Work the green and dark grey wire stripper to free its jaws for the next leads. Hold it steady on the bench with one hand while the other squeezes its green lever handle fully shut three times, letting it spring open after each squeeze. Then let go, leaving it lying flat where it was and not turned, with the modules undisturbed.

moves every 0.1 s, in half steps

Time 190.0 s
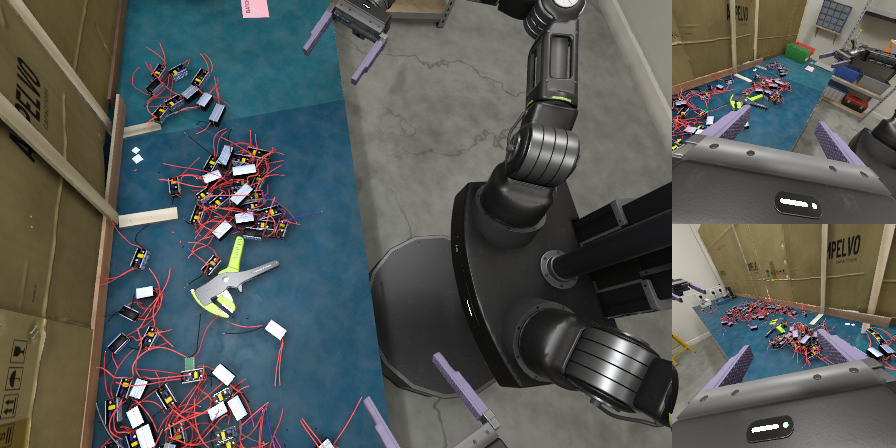C569 R519659401448530420416498554110e634632426 L545648250457541580587497549110e650588213

R502498499500500500488 L502500499500500500460
R501494493504500498500 L494502502500500500460
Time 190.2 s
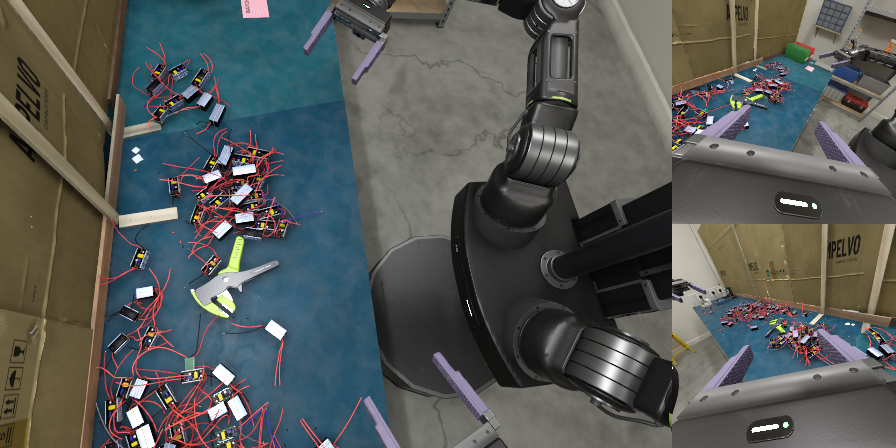C569 R519659401448530420416499555109e634632426 L545648250457541580587497549110e650588213

R501488480509502494500 L485508506497500499460
R500476457516504487500 L467518514495498498500
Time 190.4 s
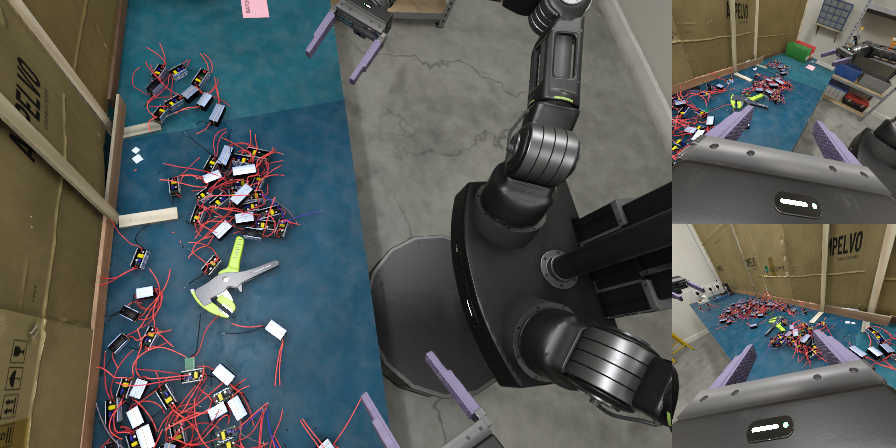C569 R519657398448535422417499555098e634629424 L542649251457543580587497549097e648587213

R500466431523506482500 L445528525492498497460
R495470414525506481500 L433534532491498495461
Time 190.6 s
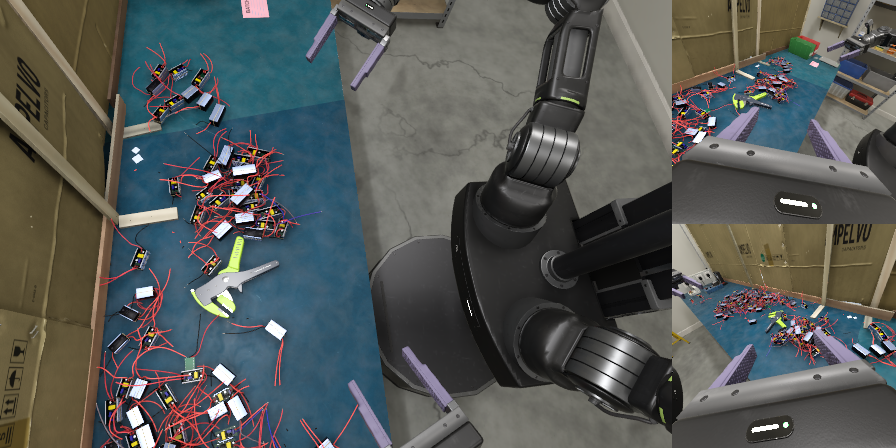C569 R519653390449546427418499557098e636618420 L535653255458546578587497549079e640584216

R489482409524504479500e490410448 L431536532491496495500
R482494408526504479500e474416446 L432536534490496496500
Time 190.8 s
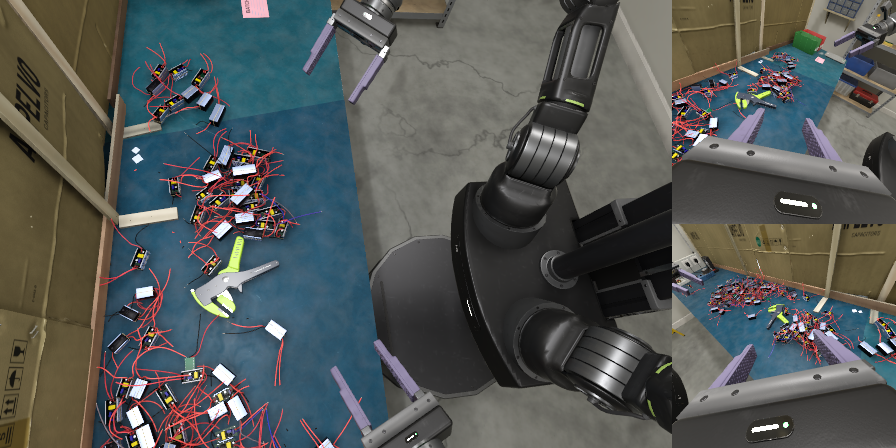C569 R518652379452557433419500559098e635608414 L527657258458550576587497550061e629581222

R478508410527506480500e462422440 L432536534490496497500
R474518409523506482500e453430437 L432536534490496497500
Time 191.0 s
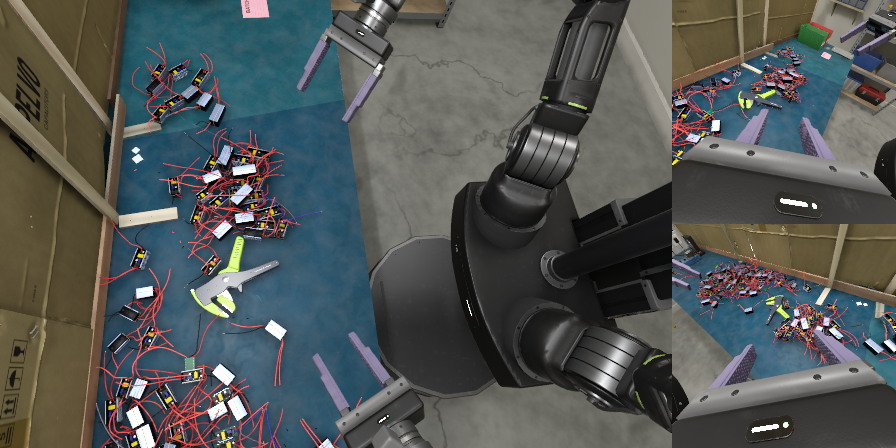C569 R515654369455567441420500561098e631599407 L520661262458553574586497551054e619580229

R471526413521504483500e444438437 L434536534490496496500
R468532416516502487500 L432536534490498496500
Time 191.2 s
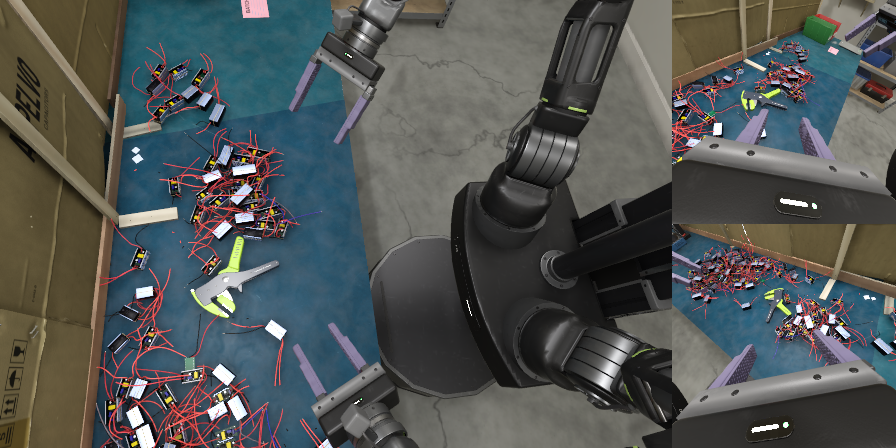C569 R511657359459574447421501562098e624592400 L512665266459557571586497551054e611580235

R464540417510502494500 L434538534490498497500
R465536430506502498500 L442534532492496497500
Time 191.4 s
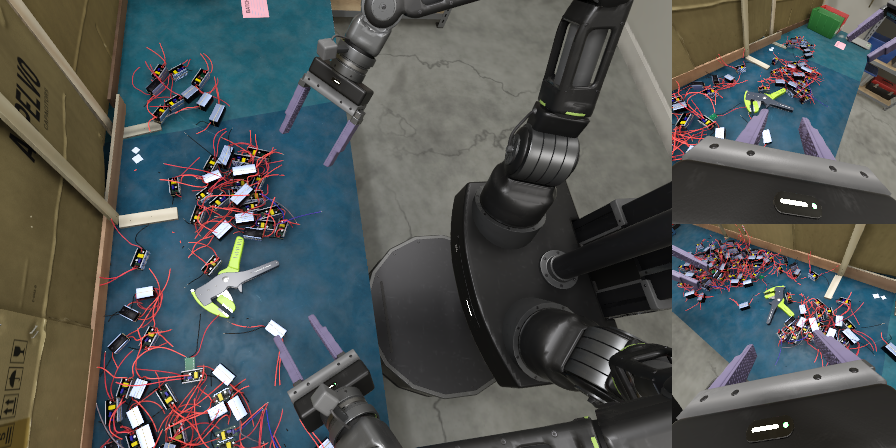C569 R507662350461577450422501562098e617587392 L504670270460561569585498552054e602582241

R473528449e460498486 L454526525495496498500
R476526458e465522525 L463522520495498498500
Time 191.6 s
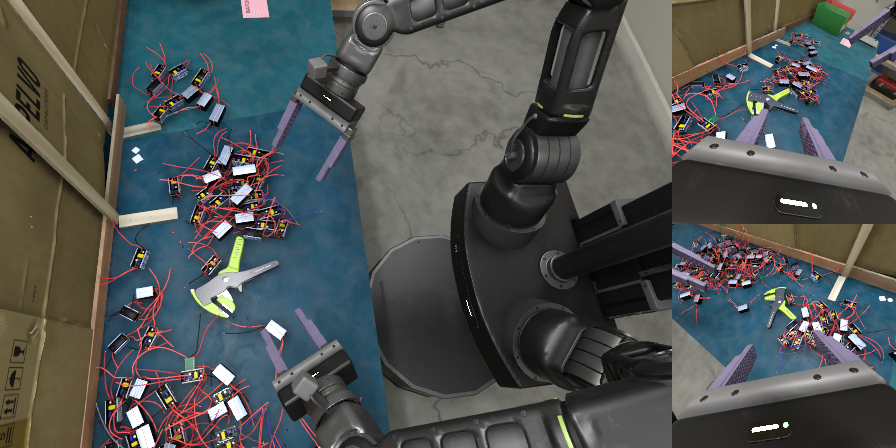C569 R504665345460577450422500562098e612586390 L499673272460562567585498553054e597584244

R475532454e459530532 L462524522493498499500
R466542443 L449530529492496497500
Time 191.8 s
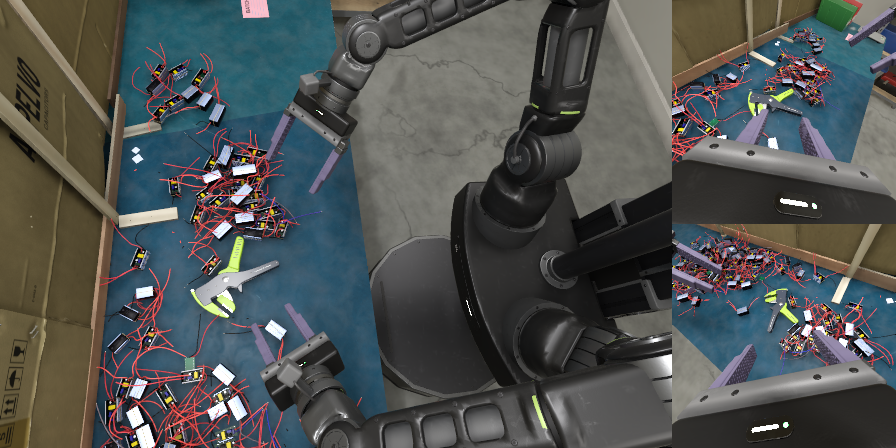C569 R501669340460577450422500562098e608589393 L494676275460565565585498553054e593587247

R460554434 L441538535492496497500
R459560432e421548519 L439542536490498497500
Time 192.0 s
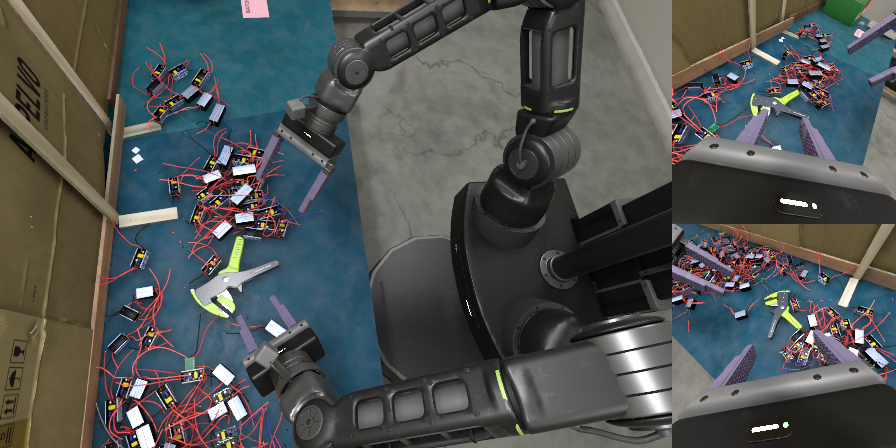C569 R496676332461577450422500562098e599593395 L487680279461568563584498554054e587591252

R460562434e421556517 L441542535490498496500
R459564437e418564512 L442544539490496496500
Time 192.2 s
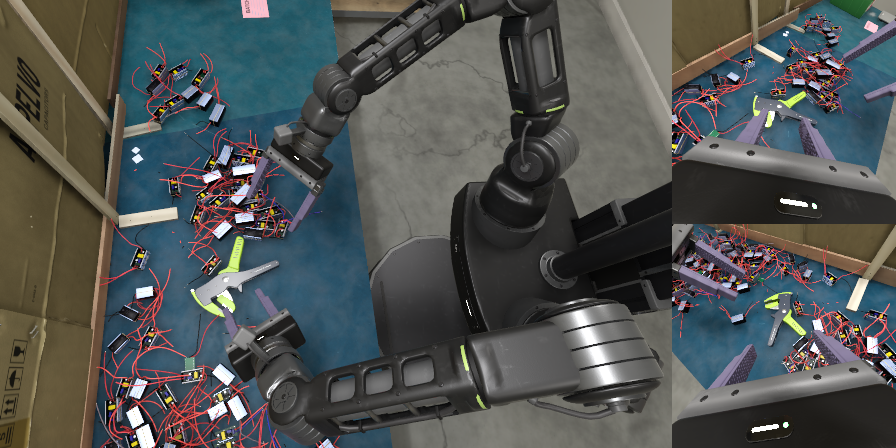C569 R491683325461577450422500562098e590600397 L480685283462571559584499555054e581596256

R461564440e418588521 L446546537490496497500
R464558450e426610530 L455544533493498499500
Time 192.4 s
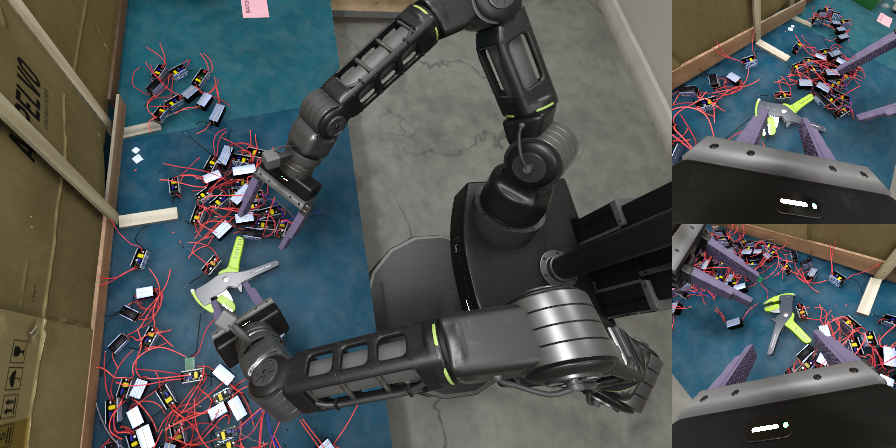C569 R487690318461577450421501562098e581609399 L474691287463574557583499555054e576602261

R469548461e441608524 L468536528493498499500
R479534476e464574513 L482524518
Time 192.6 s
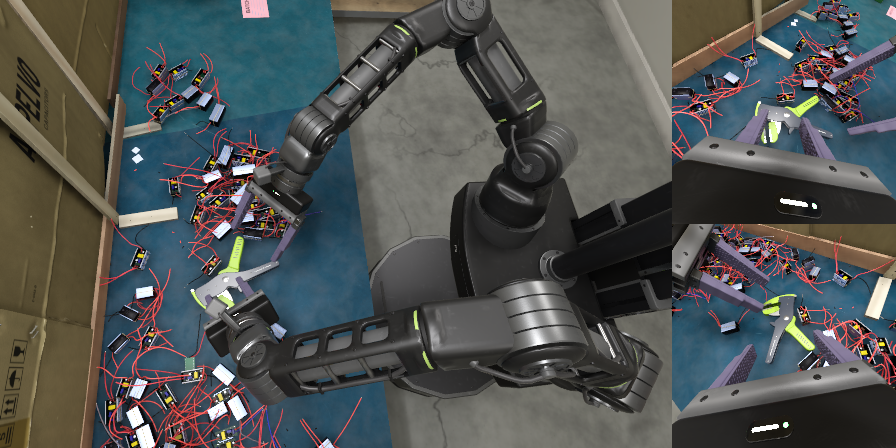C569 R484695314461577450422501562098e574621402 L471695290463575555583500556054e573606264

R489518489498500501500e481544506 L491514510498498501500
R497506497e493522503 L499506503
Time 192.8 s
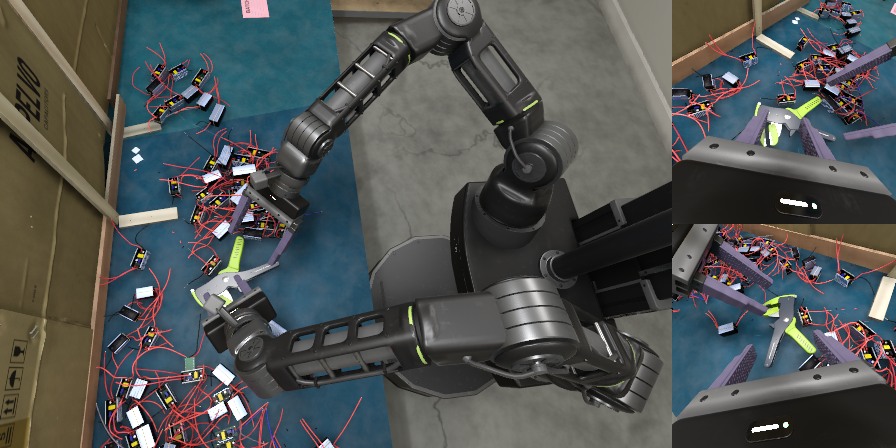C569 R483697313461576449421501562098e572626402 L470696291463576554583500556054e571608265

hold
hold
hold
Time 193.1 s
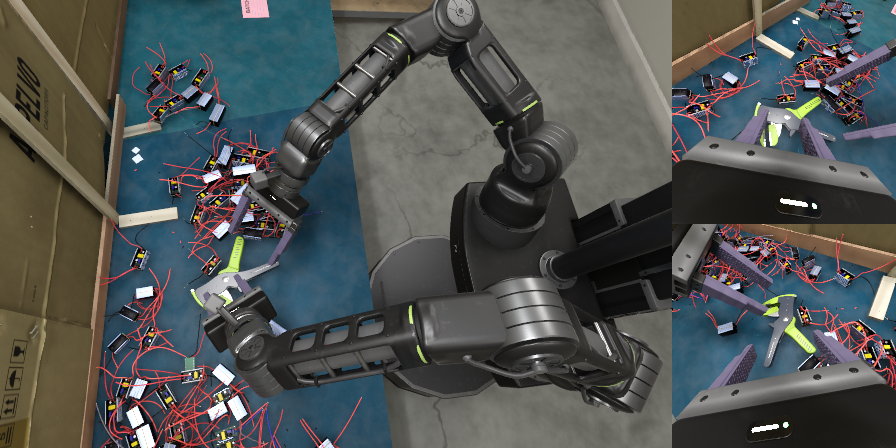C569 R483697314461576449422501562098e572627403 L470696291463576554583500556054e572608265

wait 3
L503496497
hold
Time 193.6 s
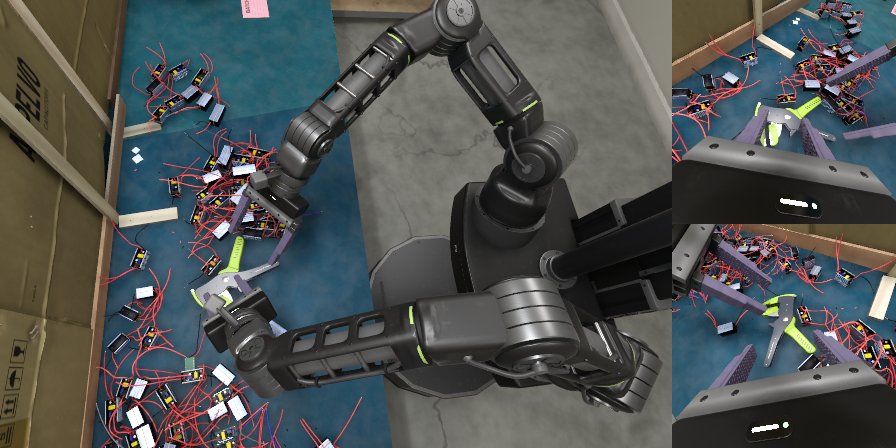C569 R483697314461576449422501562098e572627403 L470696291463576554582500557054e572608265

hold
hold
R500502494499498503506 L493506505
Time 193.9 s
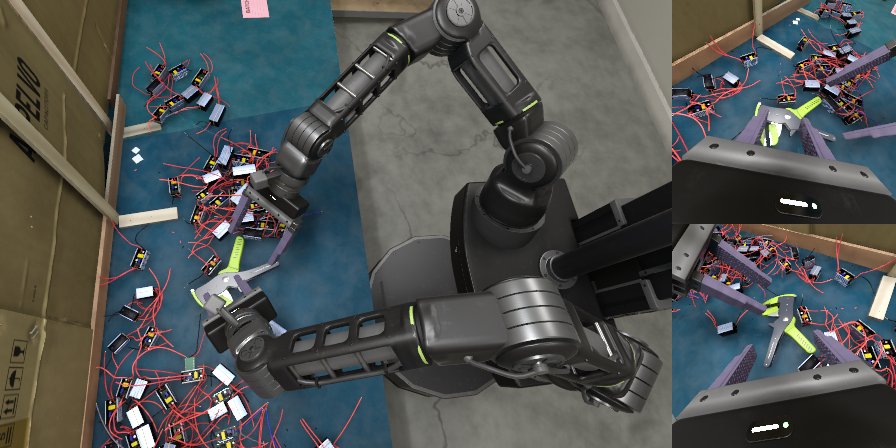C569 R483697314461576449422501562098e572627403 L470696291463576554583500556054e572608265

R495508487497496503500 L486516512500502500500
R489518483495494504500e486538503 L481528516
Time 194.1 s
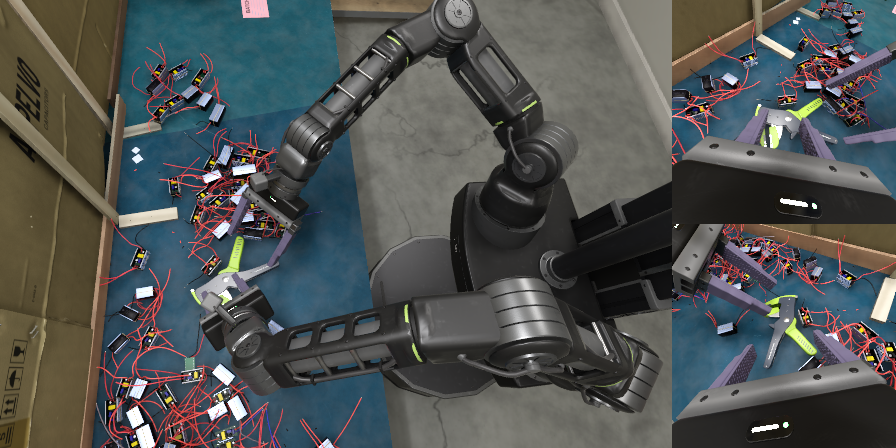C569 R482698312460575448421501561101e571628403 L469698292463576554583500556054e570611265

R487524479495494504500e482552503 L480536519
R488528481495494504500e483554500 L483538518
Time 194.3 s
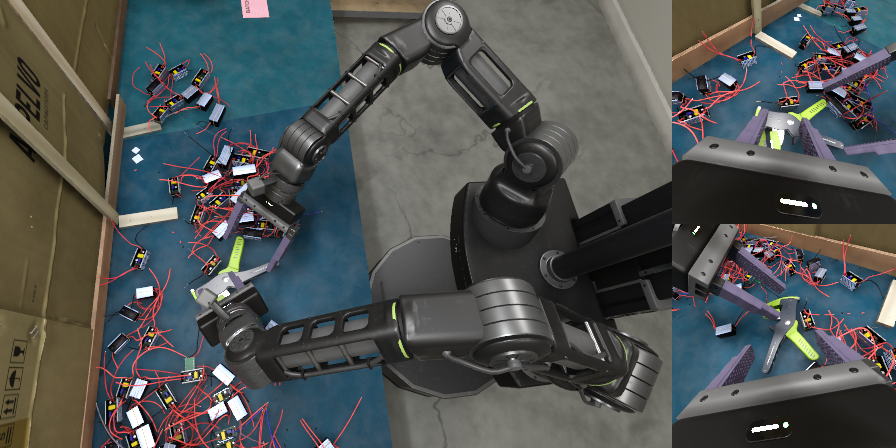C569 R480701310461574445419501559104e569634403 L466702295464576554583500556054e567615266

R490532480495494504500e484552498 L489536511500502500500
R492532486e486552497 L495528504
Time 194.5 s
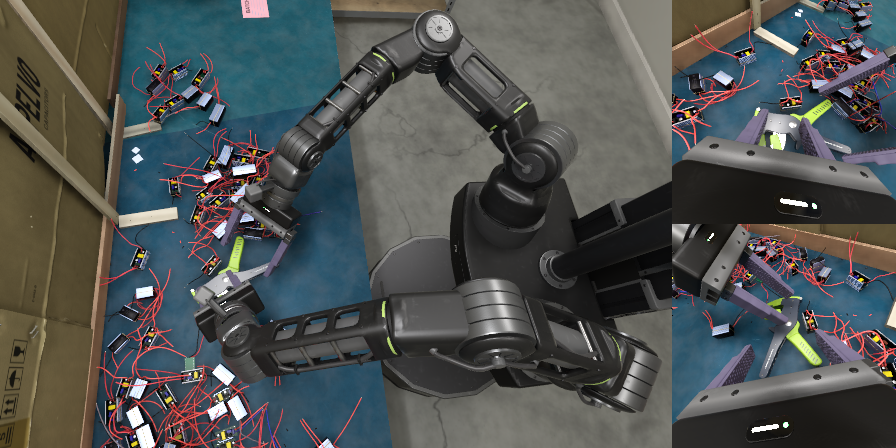C569 R479705308461572443418501557104e568640403 L464707296464576554584500555054e566619266

R493532488e487546495 L500522500
R497530493e491532495 L504522498
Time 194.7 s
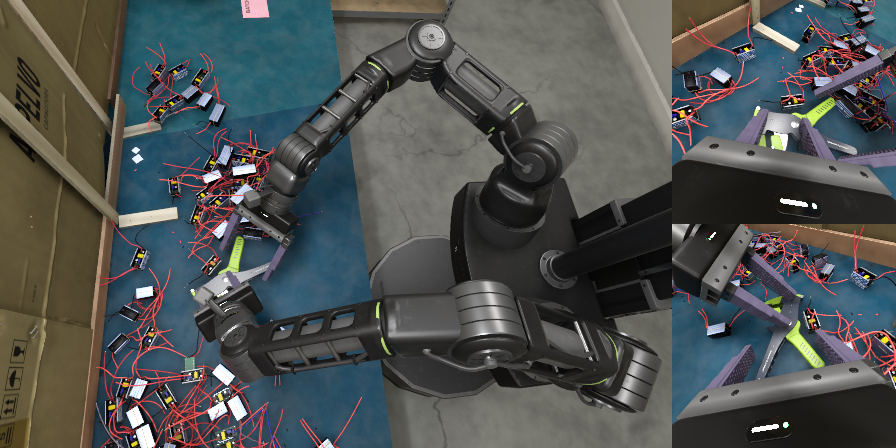C569 R478709307461572442418501557104e566645402 L464709296464576554584500555054e565621266

R500524496e494522496 L504524500
R501516497e497518499 L504532500
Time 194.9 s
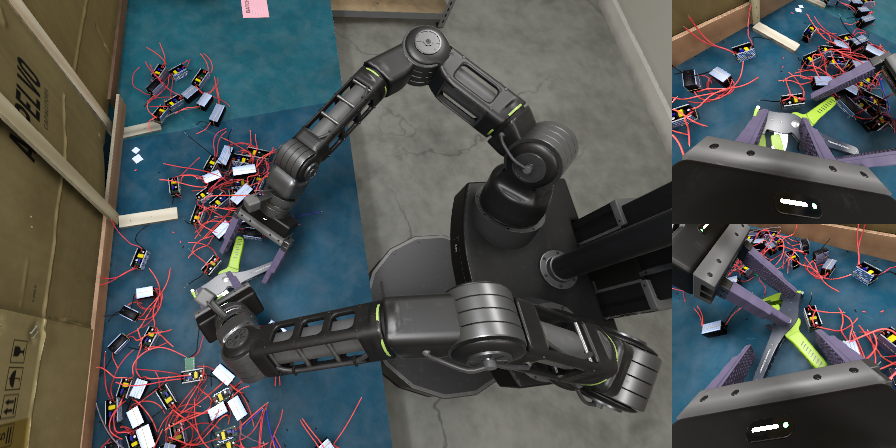C569 R478711306461572442418501557104e566647402 L464710296464575555584500555054e564621266

R500510500 L506540500
hold
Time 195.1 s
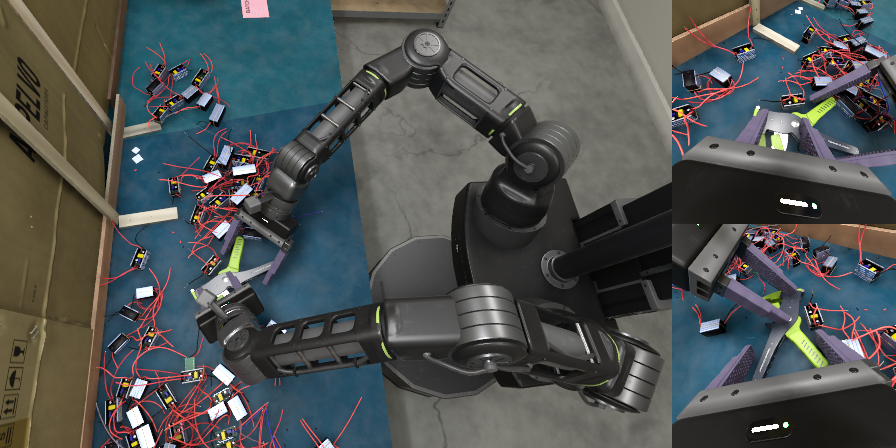C569 R478713306461572443418500557104e566649402 L464710296463574556584500555054e564621265

L506542498
hold
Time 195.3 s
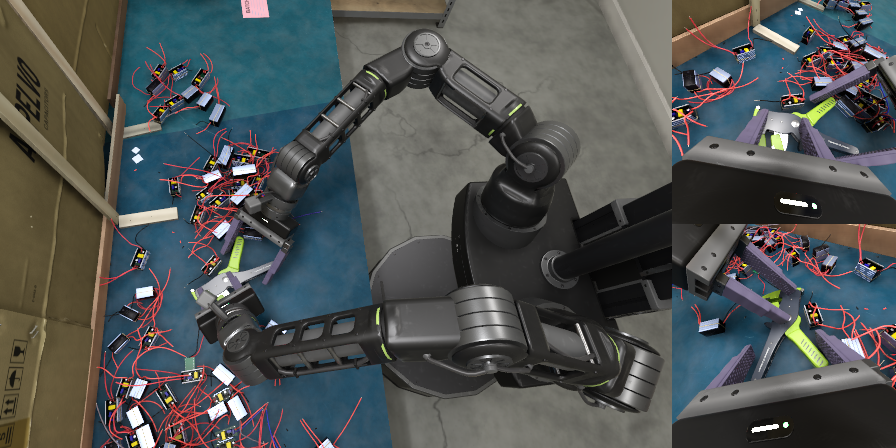C569 R478713307461572443418500557104e566649402 L464710296463574556584500555054e564621265

hold
R504500494500500500460 L506542500
R511502491500500500460
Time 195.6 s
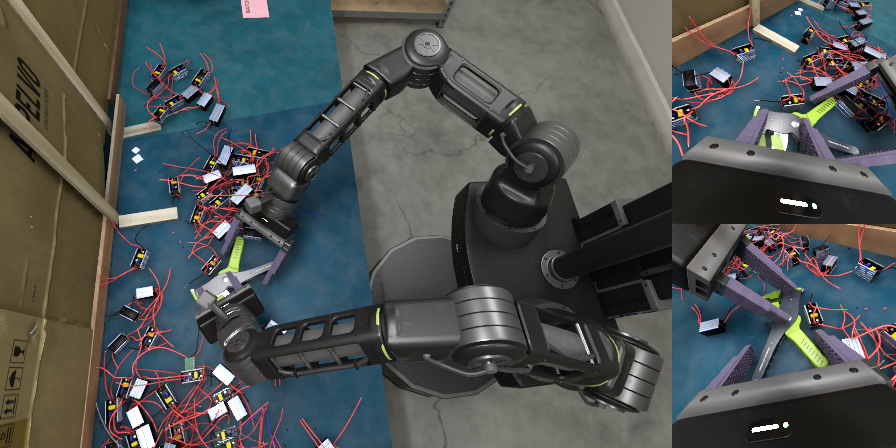C569 R479713306461572443418500557104e566648402 L464710296463574556584500555054e564621265

R516502491500500500460
R516502491e503484501
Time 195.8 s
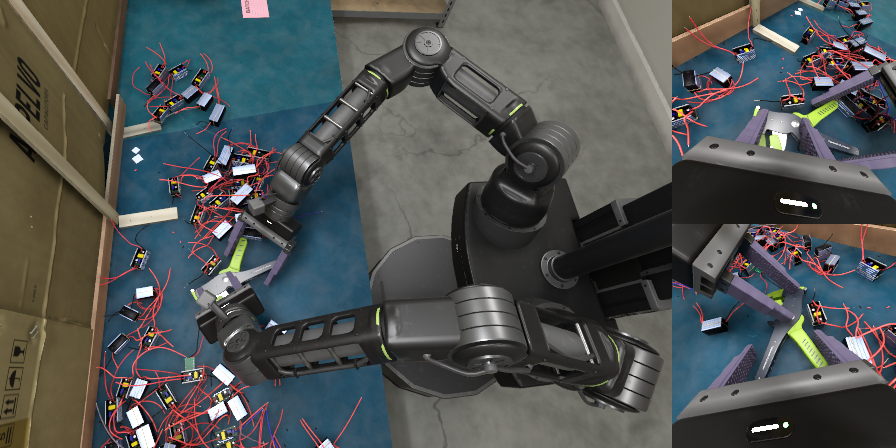C569 R480713306460572443418500557095e566647402 L464710296463574556584500555054e564621265

R511502491500498500466
hold
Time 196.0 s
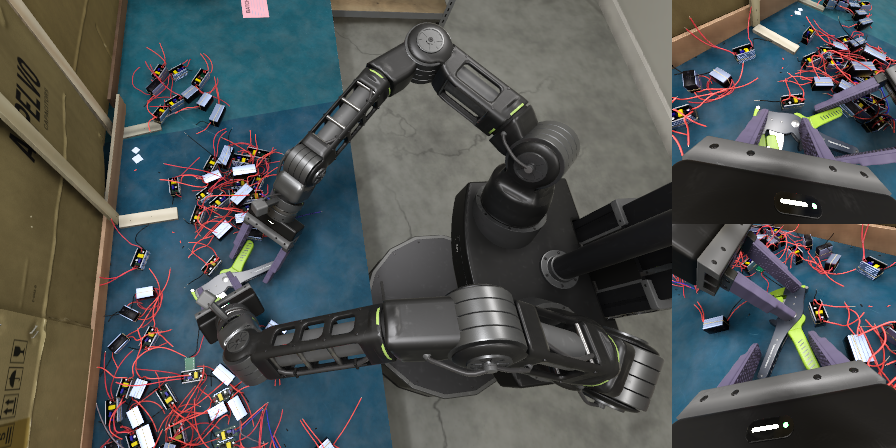C569 R481713306460572443418499557077e567646402 L464710296463574556584500555054e564621265

R503500492499498498474
hold
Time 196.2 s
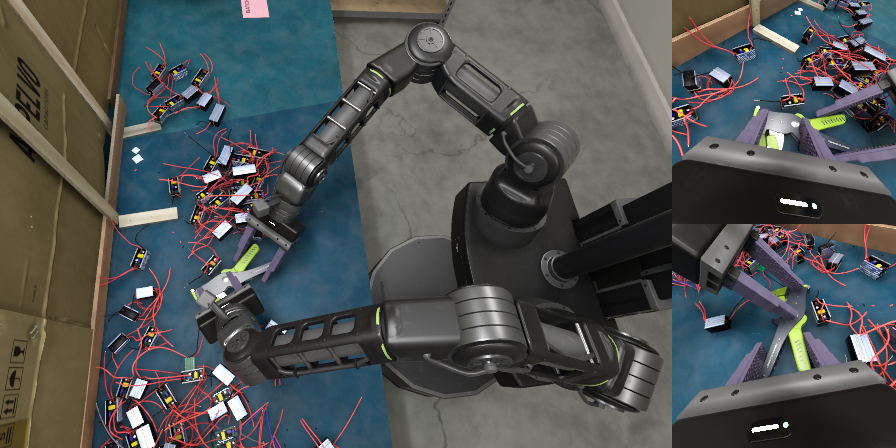C569 R482713305460572443418500557065e566645402 L464710296463574556584500555054e564622265

R498500496
hold
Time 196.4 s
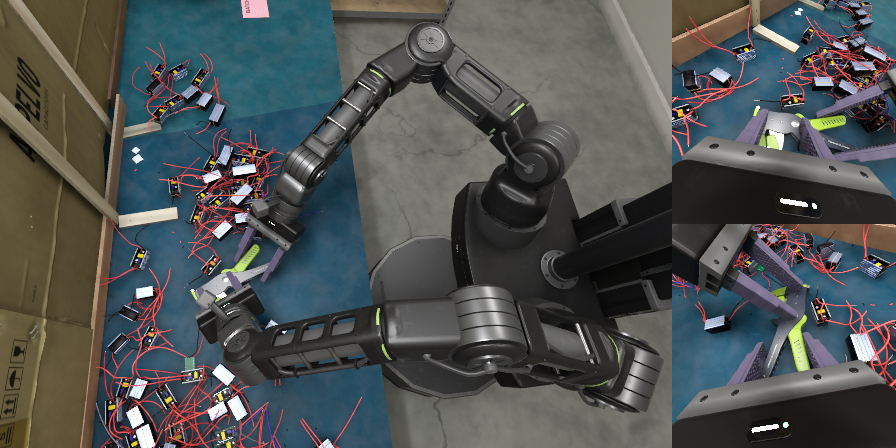C569 R482713305460572443418500558063e566645402 L464710296463574556584500555054e564621265

R500500496498496501540
hold
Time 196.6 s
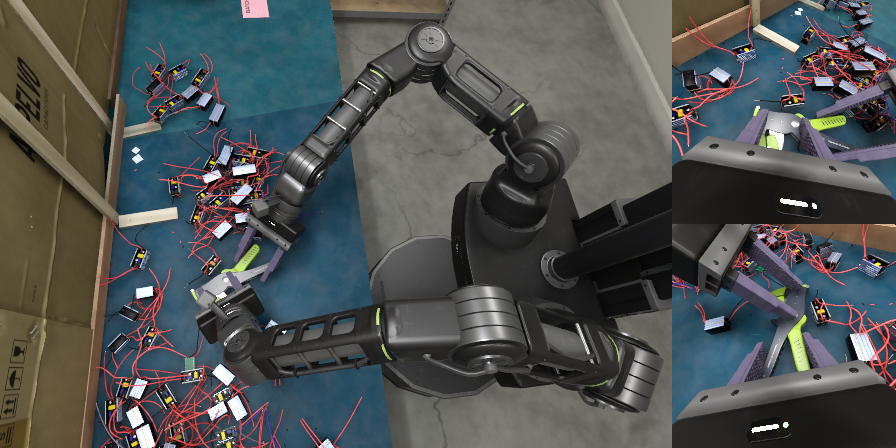C569 R481713305460572443419500558063e566645402 L464710296463574556584500555054e564621265

hold
hold
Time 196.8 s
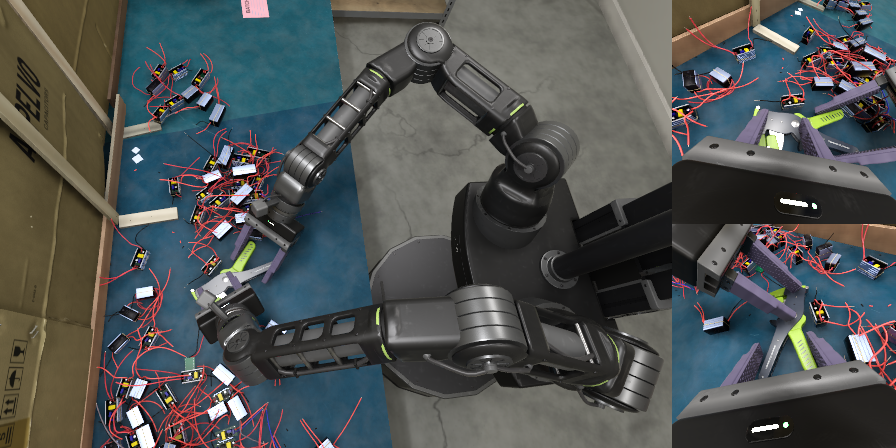C569 R481713305460572443418500557083e566645402 L464710296463574556584500555054e564621265

hold
hold
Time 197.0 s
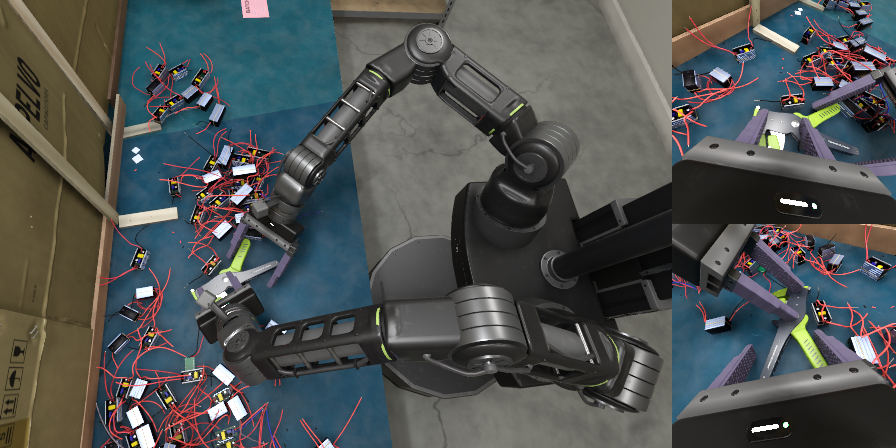C569 R481713305460572442417500556104e566646402 L464710296463574556584500555054e564621265

hold
hold
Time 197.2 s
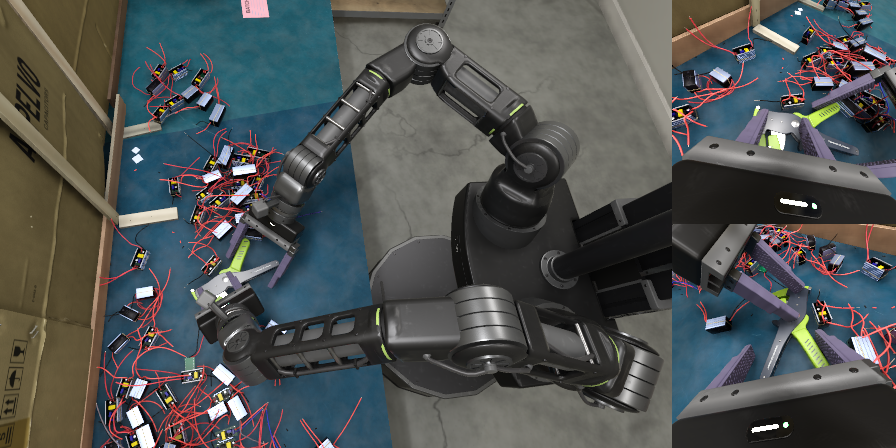C569 R481713305461571442417500556104e566646402 L464710296463574556584500555054e564621265

R500502500
R495502504
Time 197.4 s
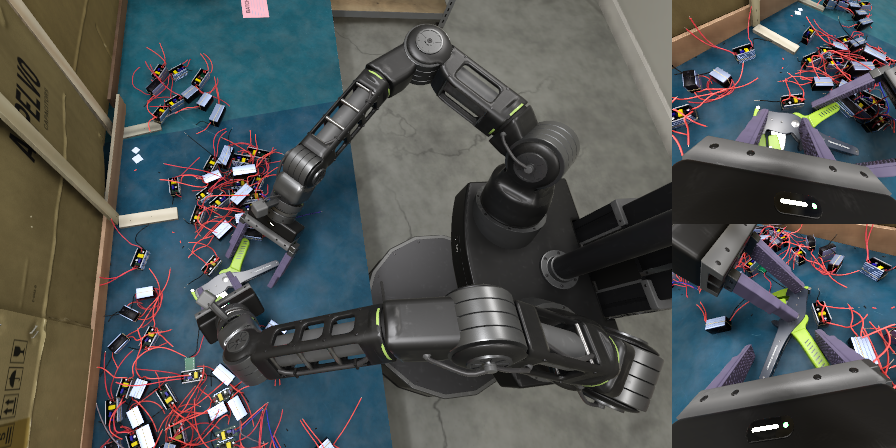C569 R481713305461571442417500556104e566646402 L464710296463574556584500555054e564621265

R490502506501502497500
R488502507
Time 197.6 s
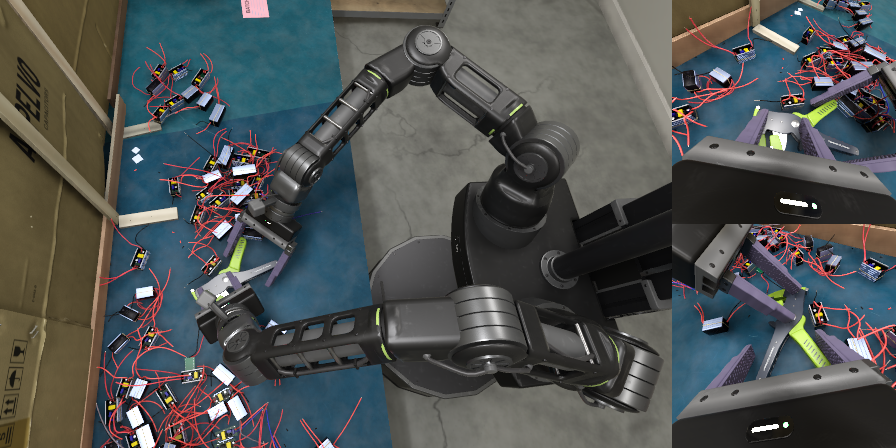C569 R480713305461572443417500556104e566647402 L464710296463574556584500555054e564621265

R490502506
R492502507e501512502
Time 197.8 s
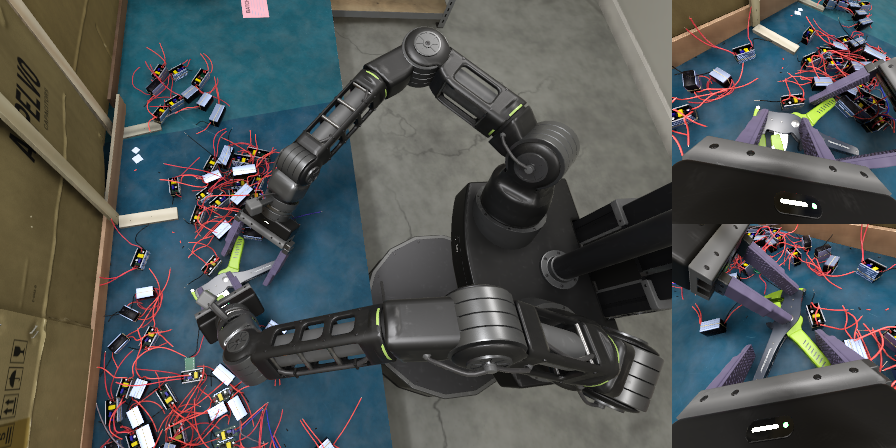C569 R479713306461572443417500556103e565647402 L464710296463574556584500555054e564621265

R497500503500502500460
R504500498500500500460
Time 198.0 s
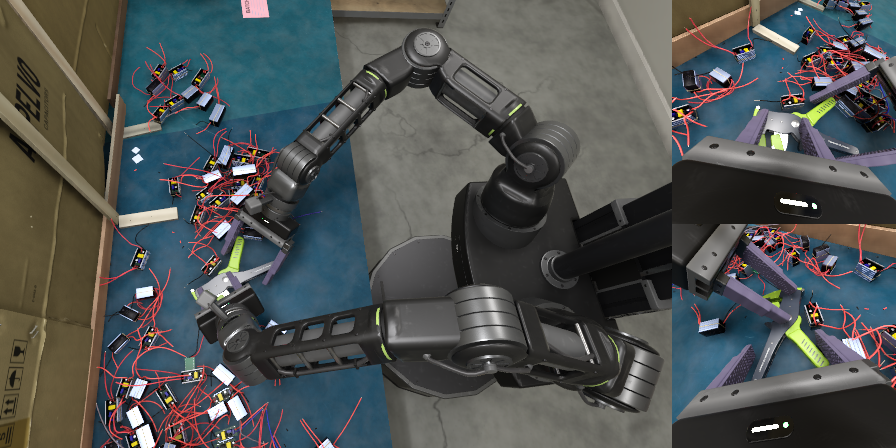C569 R479713306460572443418500557103e566648402 L464710296463574556584500555054e564621265

R510502494500500500460
R514502492
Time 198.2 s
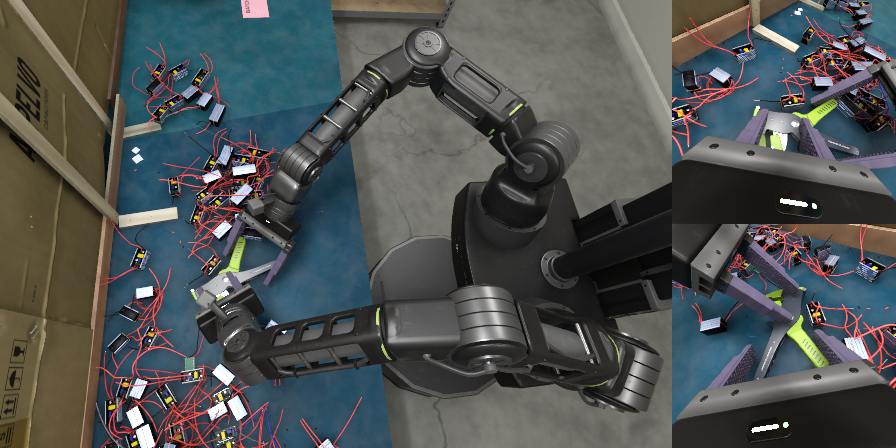C569 R480713306460572443418500557097e566648402 L464710296463574556584500555054e564621265

R516502491499500498460e503486501
R511502491
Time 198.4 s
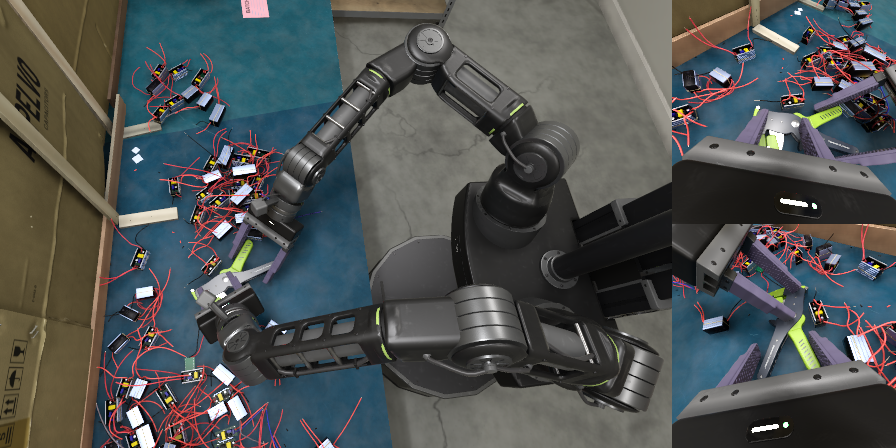C569 R481713306460572443418499557079e566646402 L464710296463574556584500555054e564622265

hold
R505500491499498498477
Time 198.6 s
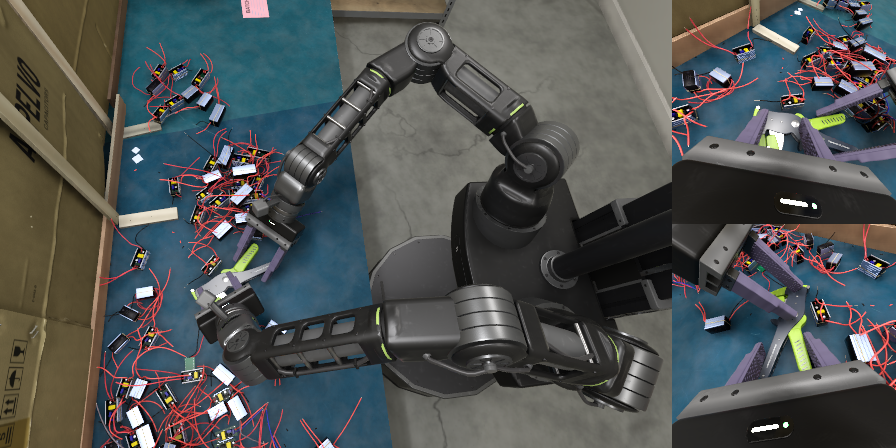C569 R482713305460572443418500557065e566645402 L464710296463574556584500555054e564622265

hold
R498500496498498501540
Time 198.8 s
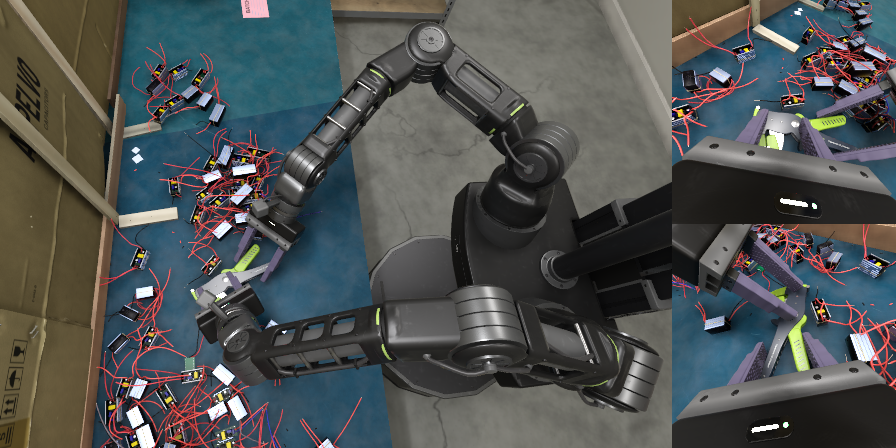C569 R482713305460572443418500558063e566645402 L464710296463574556584500555054e564622265

hold
hold
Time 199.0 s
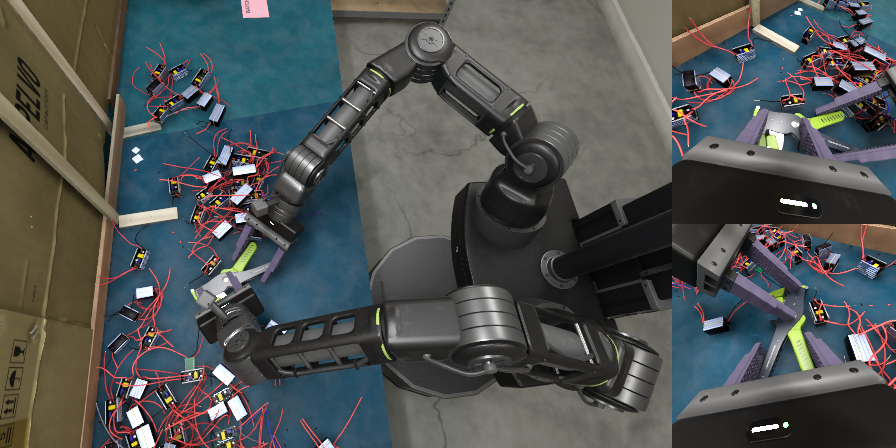C569 R481713305460572443418500558077e566645402 L464710296463574556584500555054e564622265

hold
hold
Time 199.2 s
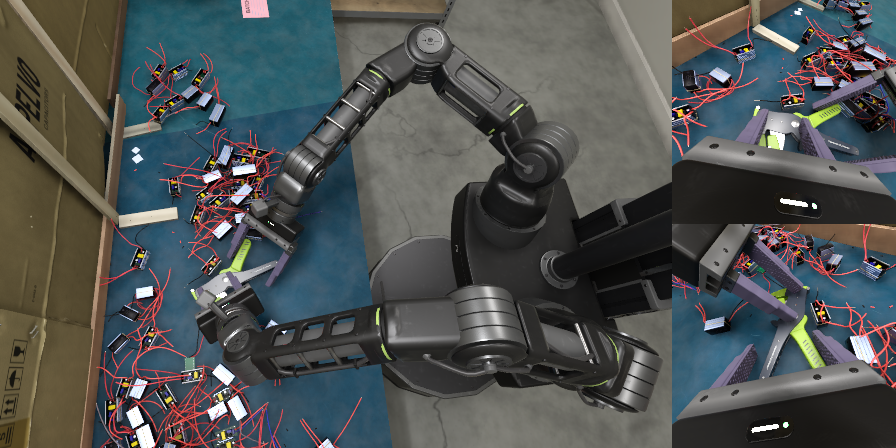C569 R481713305460571443418500557101e566646402 L464710296463574556584500555054e564621265

hold
hold
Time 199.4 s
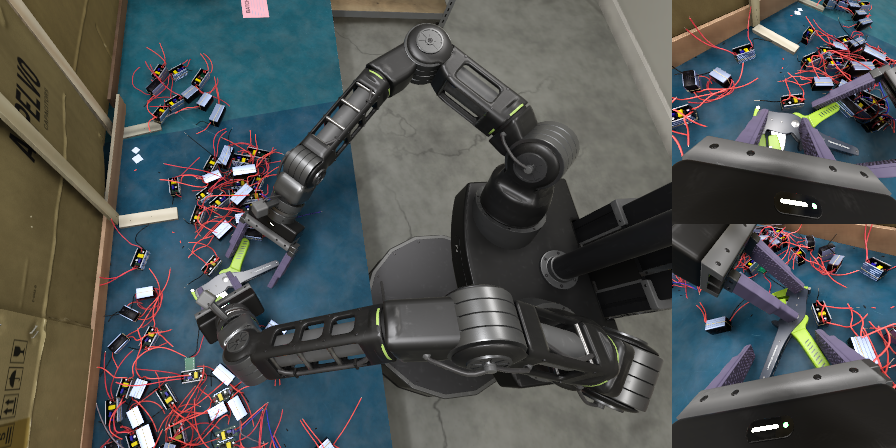C569 R481713305460571442417500556105e566646402 L464710296463574556584500555054e564622265

R497502503
R490502506
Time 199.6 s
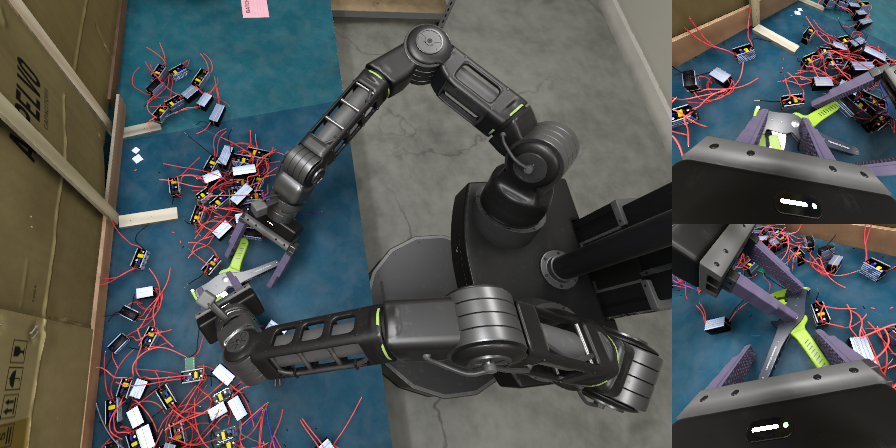C569 R480713305460571442417500556104e566646402 L464710296463574556584500555054e564622265

R488502507
R490502506e497514499
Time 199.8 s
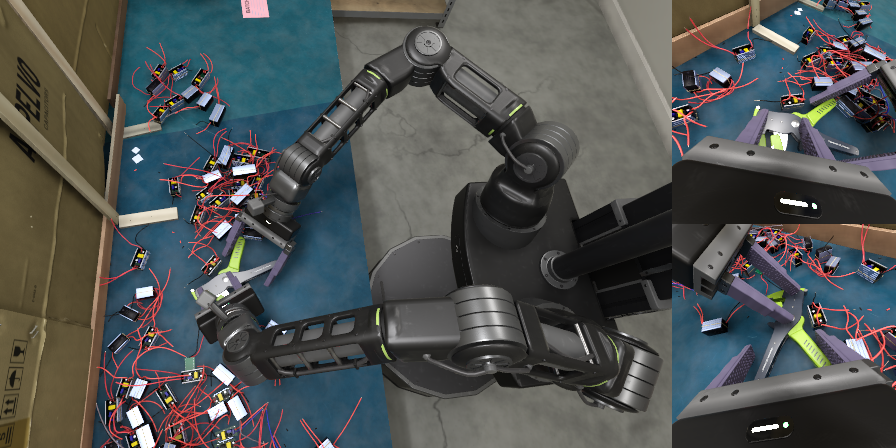C569 R479713306460571442417500556104e566647402 L464710296463574556584500555054e564622265

R492502507
R495502504502502499460
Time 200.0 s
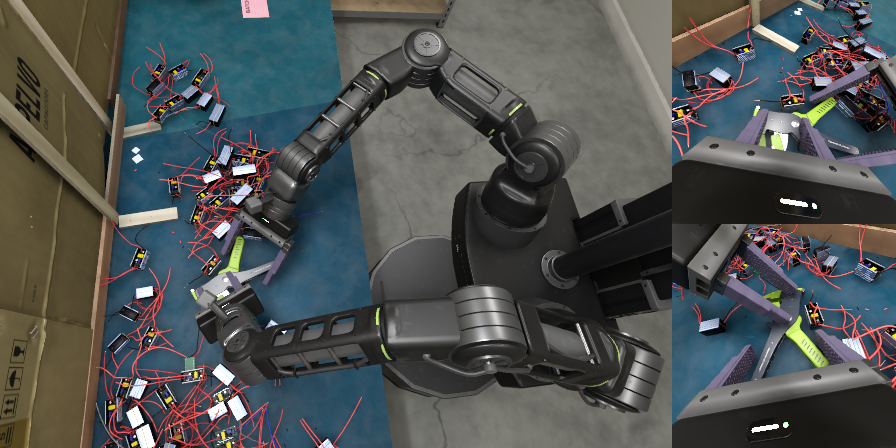C569 R478713307460572442418500557104e566649402 L464710296463574556584500555054e564621265

R503502497502502499460
R512500493500500500460
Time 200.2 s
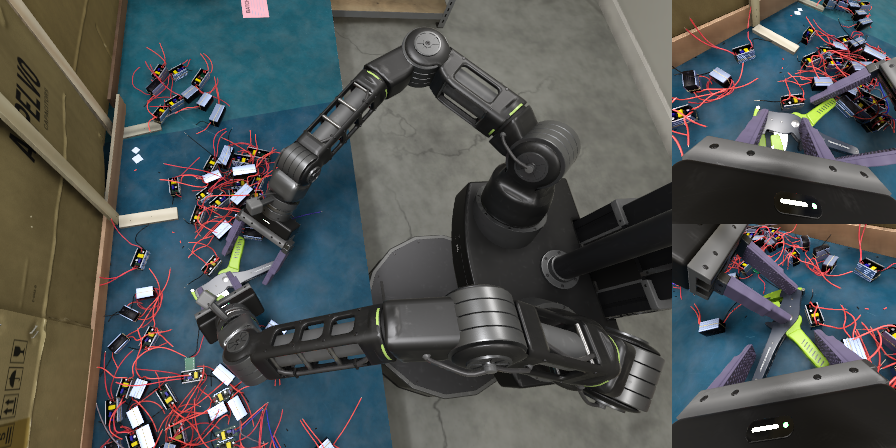C569 R479713306460572443418500557096e566648402 L464710296463574556584500555054e564621265

R516500491500498500460
R515502489
